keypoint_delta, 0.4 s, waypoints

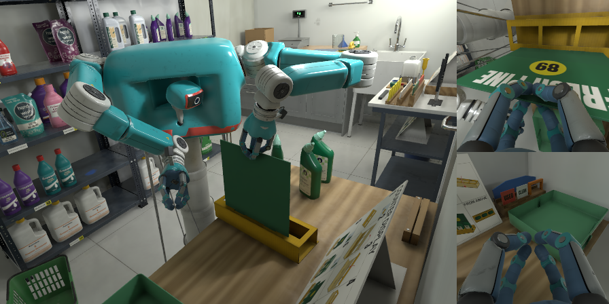R -177 449 630, 12 27 -95, -73 68 10, 11, tips 0 -12 123, 12 0 123, 0 12 123, -12 0 123. L 35 375 734, -27 94 20, 96 27 2, 1, tips 0 7 122, 7 0 122, 0 -8 122, -7 0 122. Base. Camera 666, -4 44 90, 100 8 0

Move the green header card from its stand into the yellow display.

R500500500503497500496503501t500500500i500500500m500500500r501500500 L500504500496499500505502500t500477482i466500466m499534469r535500468 B500500500
